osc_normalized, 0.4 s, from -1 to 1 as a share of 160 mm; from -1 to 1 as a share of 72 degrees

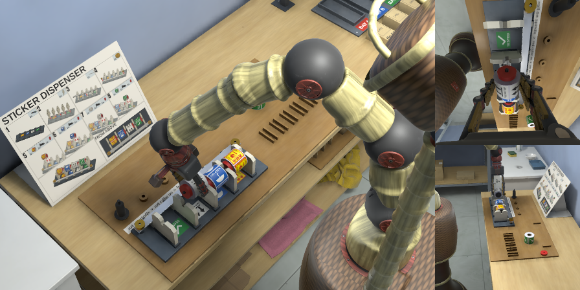R 511 129 148, -2 -27 -96, 99 -10 1, 56. Base. Camera -102 821 1492, 38 -49 -79, -80 -60 -1

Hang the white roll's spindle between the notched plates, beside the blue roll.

[0.000, -0.007, -0.023, -0.006, 0.000, 0.000, 0.29, 0.000, 0.000, 0.000]
